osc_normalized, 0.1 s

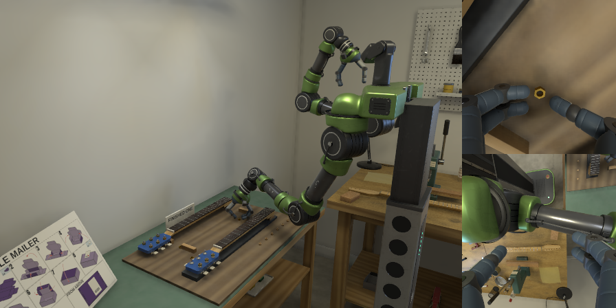R 222 -275 1547, -17 4 -98, 99 0 -17, 90, tips 0 -54 146, 12 53 147, -12 53 147. L 618 52 875, 5 4 -100, 76 65 7, 24, tips 0 21 129, 12 -19 130, -12 -20 130. Base. Camera -280 1441 1672, 54 -79 -27, -82 -57 1

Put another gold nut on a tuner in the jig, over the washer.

[0.000, 0.000, 0.000, 0.000, 0.000, 0.000, -0.43, 0.000, 0.000, 0.000, 0.000, 0.000, 0.000, 0.000, 0.000, 0.000, 0.001, -0.002, -0.007, 0.000, 0.000, 0.000, 0.62, 0.000, 0.000, 0.000, 0.000, 0.000, 0.000, 0.000, 0.000, 0.000, 0.000, 0.000, 0.000]
